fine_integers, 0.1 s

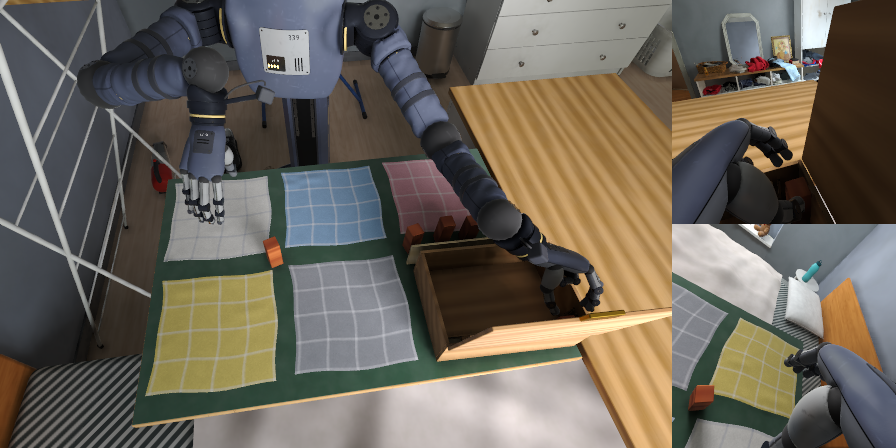R 580 -38 230, 0 0 -100, 100 0 0, 96, tips 15 -12 123, 21 106 124, 4 106 125, -13 107 122, -28 104 102. L 699 629 130, 54 31 -79, 21 -95 -22, 42, tips 15 -19 124, 24 -75 125, 7 -76 126, -10 -40 66, -21 -39 59. Base. Camera 1029 219 799, -57 -5 -82, -10 100 0
57954,-3822,23019,22196,22191,-9,9600,1497,-1207,12305,2110,10565,12424,396,10632,12532,-1253,10668,12163,-2814,10436,10223,69881,62884,13042,-27212,-2009,-8540,4185,1461,-1867,12424,2380,-7528,12527,677,-7576,12568,-955,-3983,6601,-2119,-3915,5944,0,0,0

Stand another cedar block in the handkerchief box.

57978,-3813,23008,22194,22188,-25,9600,1492,-1200,12307,2112,10562,12425,393,10631,12533,-1256,10666,12164,-2816,10434,10224,69677,62884,13286,-27215,-2012,-8521,4201,1473,-1837,12426,2377,-7491,12524,673,-7586,12564,-960,-3975,6595,-2123,-3867,5989,1,0,0
